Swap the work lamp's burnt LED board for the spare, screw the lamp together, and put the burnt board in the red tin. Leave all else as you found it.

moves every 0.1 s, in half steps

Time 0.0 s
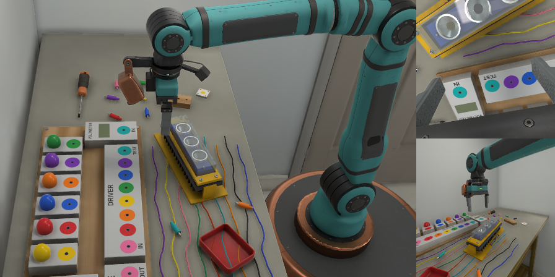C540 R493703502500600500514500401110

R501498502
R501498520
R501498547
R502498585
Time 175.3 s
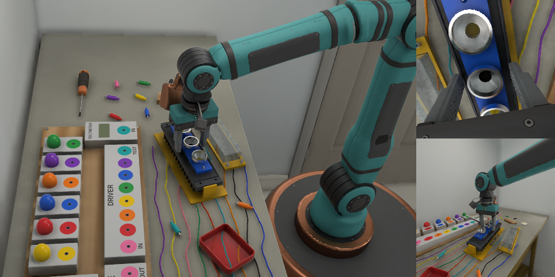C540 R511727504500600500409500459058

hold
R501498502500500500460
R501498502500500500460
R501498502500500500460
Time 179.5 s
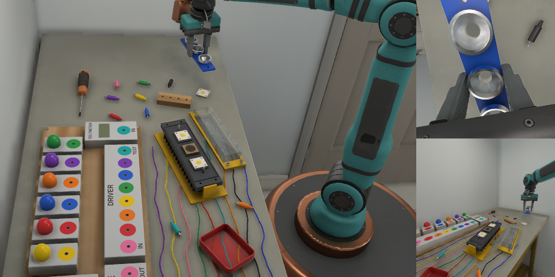C540 R512720606500600499409500460040

R503522616
R502550585
R502572551
R501578520
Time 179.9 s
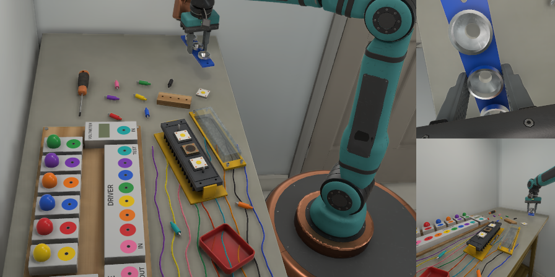C540 R512729620500600500409500459040

R502568506
R503542500
R502520499
hold
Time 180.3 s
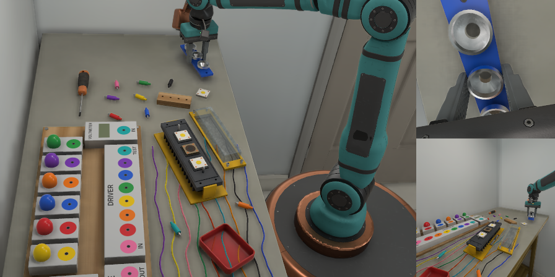C540 R512736621500600500409500460040

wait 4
R502496496
hold
hold
hold
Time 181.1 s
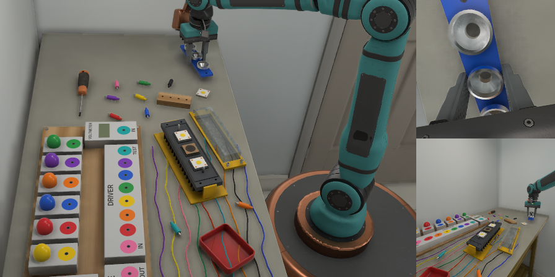C540 R512736620500600500409500459040

hold
R500502500
R500506500
R500512500
R500516500
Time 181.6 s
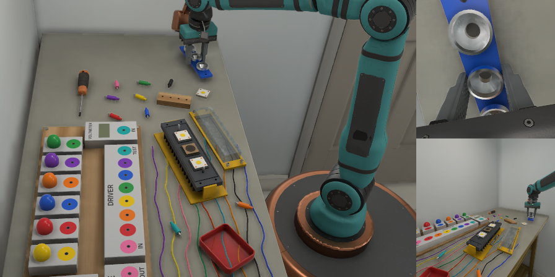C540 R512738620500600500409500459040

R502520499
R502520499500500500512
R503514497
hold
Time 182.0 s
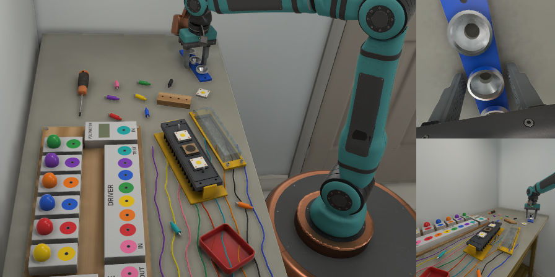C540 R512741620500600500409500459052

hold
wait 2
R502470499
R500440497
R501406492
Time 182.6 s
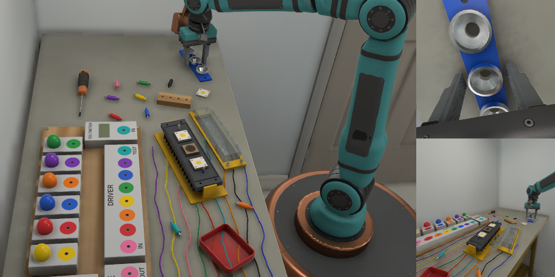C540 R511738620500600500409500459052

R502394477500500500496
R501408443
R500432405
R501460372
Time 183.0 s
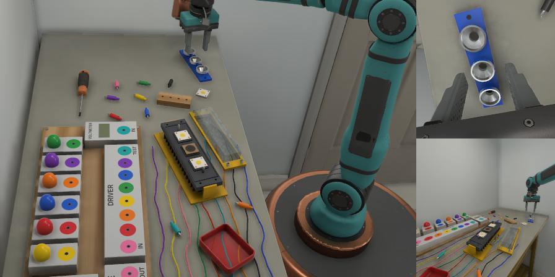C540 R511724615500600500409500460048

R500480360
R501490354
R501494354
R501494354
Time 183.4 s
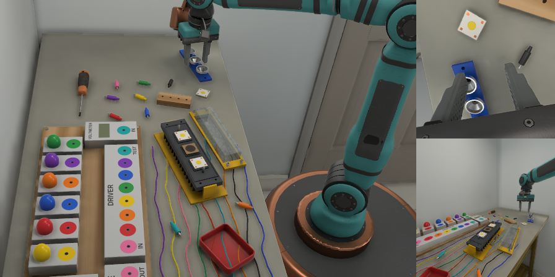C540 R511720589500600501409500459048

R501496354
R499496352
R499496352
R499496352
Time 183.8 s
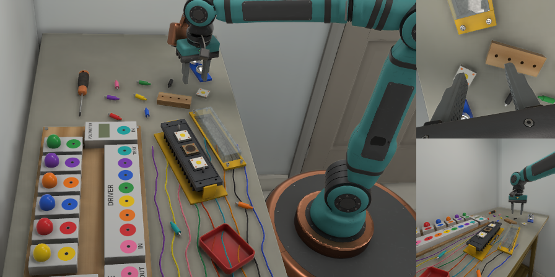C540 R511720565500600501409501459048

R499494352
R499494352
R499496352
R499496352
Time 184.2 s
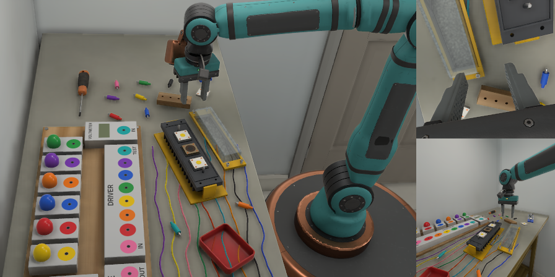C540 R511719543500600501409500459048

R499496352
R498494354
R499496358
R499496379
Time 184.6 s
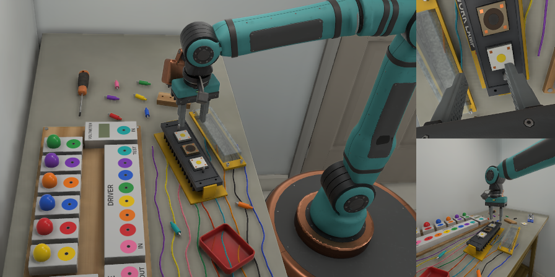C540 R511718516500600501409500459048

R501498406
R500498445
hold
hold
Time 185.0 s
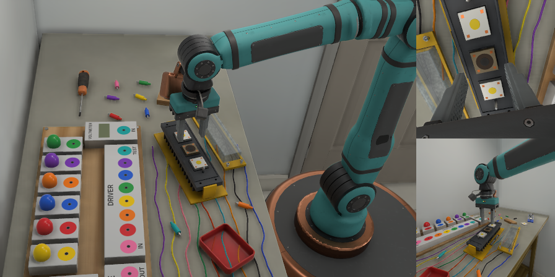C540 R511718504500600501409500459048

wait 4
R501498502
hold
hold
R504524502
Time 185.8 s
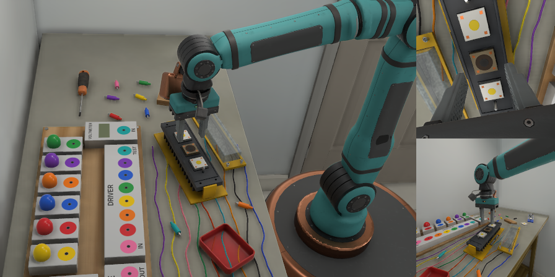C540 R510718504500600500409500459048

R505548503
R505560503
R504550502
R503530500
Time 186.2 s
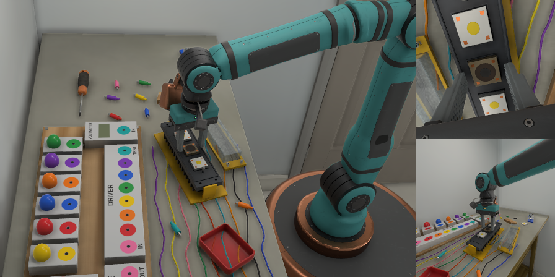C540 R511727504500600500409500459048

hold
hold
R503498500500500500460
R503498500500500500460
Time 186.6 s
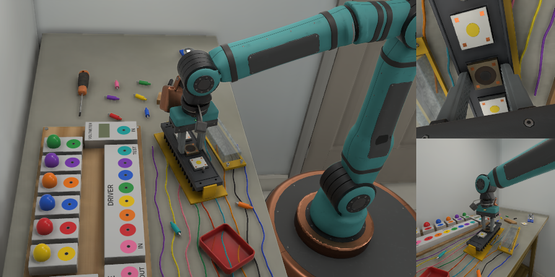C540 R511728504500600500409500459039

R503498500500500500461
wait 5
R501490502
R501480502
R501464502
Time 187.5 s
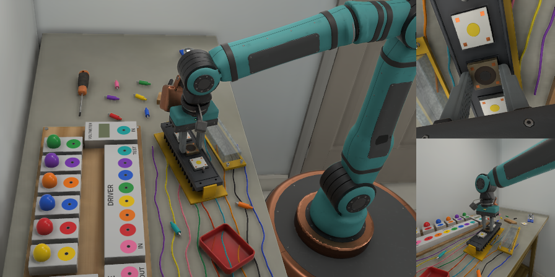C540 R511728504500600500409500459034

R503456500
R503462500
hold
hold
